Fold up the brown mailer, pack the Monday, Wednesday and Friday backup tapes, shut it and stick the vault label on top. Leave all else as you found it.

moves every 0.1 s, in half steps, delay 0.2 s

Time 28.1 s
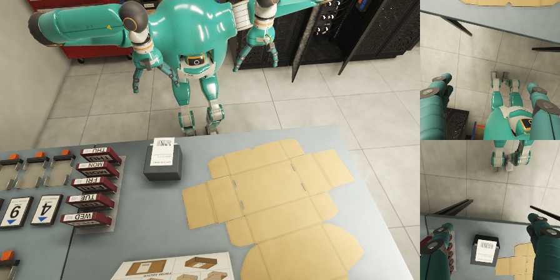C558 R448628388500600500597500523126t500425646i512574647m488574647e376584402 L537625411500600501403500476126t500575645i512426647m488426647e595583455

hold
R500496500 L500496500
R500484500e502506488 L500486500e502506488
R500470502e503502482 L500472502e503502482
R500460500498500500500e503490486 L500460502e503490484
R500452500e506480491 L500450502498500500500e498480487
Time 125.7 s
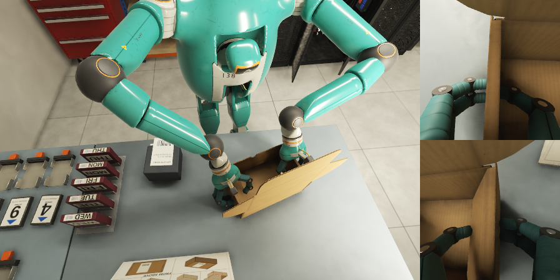C558 R517673300535587466413517454041t500463632i512521631m488521631e442572333 L570675324522589461409504459004t500514629i512492630m488493630e619600381

Rt500520492i500489494m500489494
Rt500520492i500486493m500486493
R502500501500500500500t500513495i500487493m500487493
Rt500511496i500483493m500483493
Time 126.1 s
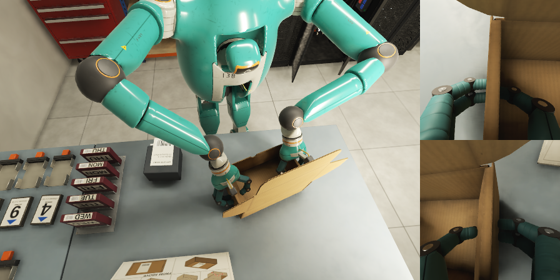C558 R516673300534587466413517454024t500476627i512518629m488518629e442573333 L570675324522589461409504459004t500514629i512492630m488493630e619600381

Rt500511496
R506498502t500512495i500482492m500481492
Rt500513494
Ri500482490m500482490
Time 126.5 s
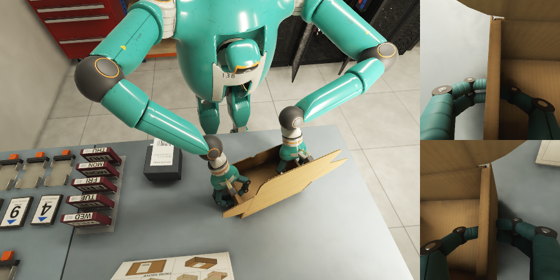C558 R516673300534587466412517455021t500478628i512516630m488516631e442572333 L570675324522589461409504459004t500514629i512492630m488493630e619600381

R510500503499500502500
R510500503499502504500
R508500502497502503500
R504500501496502505500
R501502498498502506500
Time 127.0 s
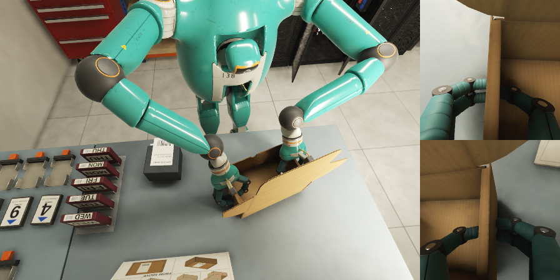C558 R516673300532588465412515456021t500478629i512515631m488515631e442572333 L570675324522589461409504459004t500514629i512492630m488493630e619600381

R497502497498504508500 L499520502
R495502496495504509500
R495502496495504509500
R493502494497504510500
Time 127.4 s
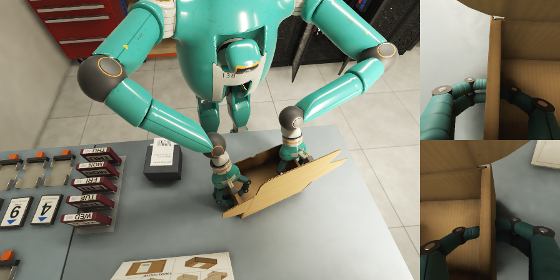C558 R515673300529588463410511457020t500477629i512514631m488514631e444572332 L570675324522589461409504459004t500514629i512492630m488493630e619600381

R493502494497504510500
hold
R495504495497502503500
hold
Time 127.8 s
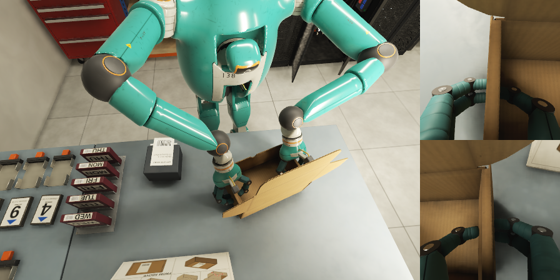C558 R515673300523589461409505459019t500476629i512512631m488512631e446571332 L570675324522589461409504459004t500514629i512492630m488493630e619600381

hold
hold
Rt500514496i500487490m500487490
R497506497499502504500t500511497i500489491m500489491
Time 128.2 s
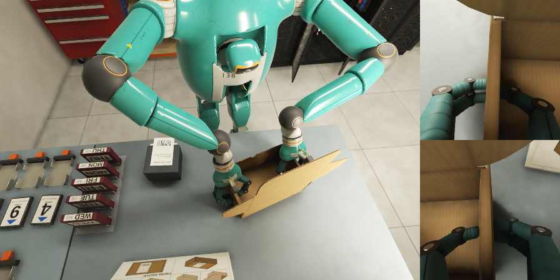C558 R514673300522589460409505460017t500477628i512511630m488511630e446572332 L570675324522589461409504459004t500514629i512492630m488493630e619600381

R499514498498504506500t500508499i500492493m500492493
R502524499498504508500t500505500i500494495m500494495e526510495
R502530501498502508500i500495497m500495497
R502536501498502508500t500505499i500496498m500496498
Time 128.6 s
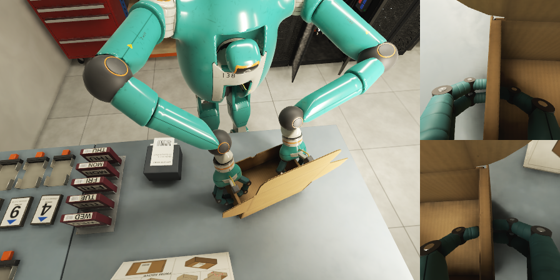C558 R514673299521589459408503461017t500476629i512510628m488510628e447572332 L570675324522589461409504459004t500514629i512492630m488493630e619600381

R501538502497504510500t500505499i500496499m500496499
R501534502497504510500t500507496i500498501m500498501
R499534502
Rt500506497i500498500m500498500
